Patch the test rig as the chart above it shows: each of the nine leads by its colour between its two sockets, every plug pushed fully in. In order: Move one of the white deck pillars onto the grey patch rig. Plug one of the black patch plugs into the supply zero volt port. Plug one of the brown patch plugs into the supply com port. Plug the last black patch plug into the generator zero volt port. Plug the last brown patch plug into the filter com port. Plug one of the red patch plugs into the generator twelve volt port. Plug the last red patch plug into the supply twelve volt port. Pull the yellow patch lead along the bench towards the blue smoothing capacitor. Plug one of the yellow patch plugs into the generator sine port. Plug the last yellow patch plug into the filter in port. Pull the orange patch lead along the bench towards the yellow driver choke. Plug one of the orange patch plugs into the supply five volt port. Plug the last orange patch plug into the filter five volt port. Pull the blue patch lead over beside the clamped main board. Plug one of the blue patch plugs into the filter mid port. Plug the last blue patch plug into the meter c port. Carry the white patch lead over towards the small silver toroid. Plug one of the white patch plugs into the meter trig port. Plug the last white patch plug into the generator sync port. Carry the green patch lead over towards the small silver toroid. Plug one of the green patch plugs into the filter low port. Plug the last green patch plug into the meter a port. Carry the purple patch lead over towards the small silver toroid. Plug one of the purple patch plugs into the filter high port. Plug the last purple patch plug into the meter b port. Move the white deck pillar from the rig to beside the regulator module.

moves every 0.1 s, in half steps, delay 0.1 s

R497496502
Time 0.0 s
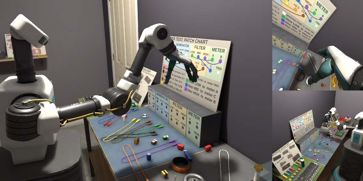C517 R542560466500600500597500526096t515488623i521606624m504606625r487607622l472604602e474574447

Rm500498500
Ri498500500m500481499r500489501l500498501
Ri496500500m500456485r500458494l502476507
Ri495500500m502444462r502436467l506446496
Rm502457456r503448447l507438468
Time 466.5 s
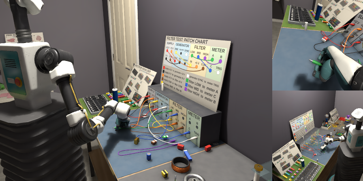C517 R464659543470595507523500597010t517529606i518565608m507543574r490541566l479539559e438606445

hold
hold
Rt500504501i500495500
hold
hold
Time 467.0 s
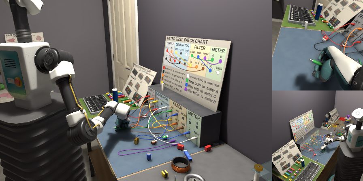C517 R464659543470595507523500597010t518529606i518564607m507543574r490541566l479539559e437607446

Ri500495500
Rt499502500
Rt499498500i500496500
Rt499498500i500500501
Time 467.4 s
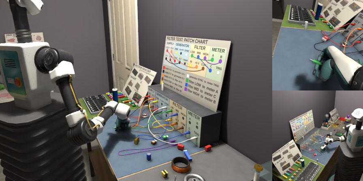C517 R464659543470595507523500597003t518533606i518558607m507543574r490541566l479539559e437607446

Rt499501500i500499500r500500499
Rt500505499i501497499m500500497r500500497l500500498
Rt500506498i501496498l501500497
Rm500500497r500500497
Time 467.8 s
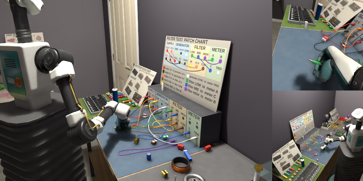C517 R464659543470595507523500597003t518533605i519557607m507543574r490541565l479539559e437607446

Rt500505499i501495498m500500497r500500497l501501497
Rm500500497
Rm500500497r500500497l500500498
Ri500495498m500500497r500500497l500500498
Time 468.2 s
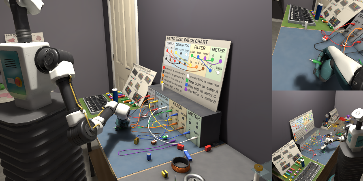C517 R464660543470595507523500597000t518535605i519557607m507543569r490541561l479540555e437607446

R498502501t500506498i500493497m500500497l500500498
R498496501t501512494i502487493r499501498
R498488501t502517490i504483489m500501498l500501499
R500478503t502518490m500501498r499501498l500501499
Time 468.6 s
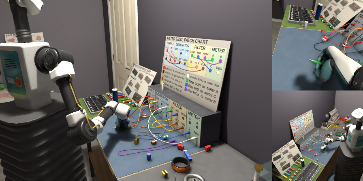C517 R464659543470595507523500597000t518535605i519556607m507543566r490541559l479540553e437607445

R501470502500502500500t502515492i503486492m500501498r500501498l500501499
R507464500500512500500t501511495i502490495m500501497r500501498l500501498
R515458496497526500500t501508496i502492496
R524446492496542498500r500501499l500501499
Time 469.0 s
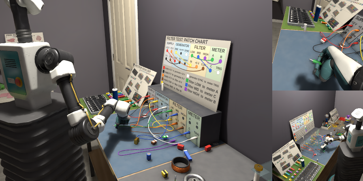C517 R465655543470595508526500597000t518535606i519556607m507545563r490542557l478541552e439605443

R530436490496554498500
R535434487498560497500t501511495i501489494m500500501
R536440485498560497500t501513494i501488493
R540448483498560497500t502515492i501486491
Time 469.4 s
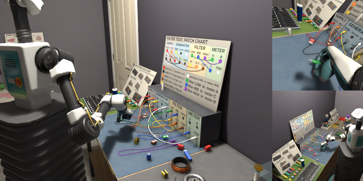C517 R471643541475596515556502583001t518535606i520556608m507545562r490543556l478542551e441600438

R543454481498560497500t503517490i502485490
R545462479499558496500t503518489i504483489
R546466478499560496500t503519488i504482488
R548470477500560497500
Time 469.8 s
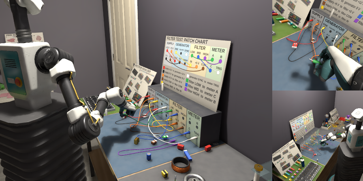C517 R480634537485596523584501554000t518535606i519556607m507545563r490543556l478542551e442598436

R550470473500560497500t502519489
R553472471500560497500
R555472470502560499500
R558474467502560499500
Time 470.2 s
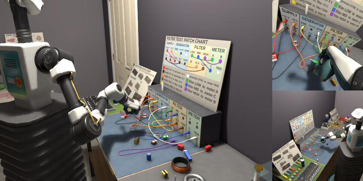C517 R490628531497596528599499516000t518535606i519556608m507545563r490543556l478542551e444599438

R563476464500560497500
R565482460500560497500
R566486458502560499500
R570488453500560500500t503517490i504484489
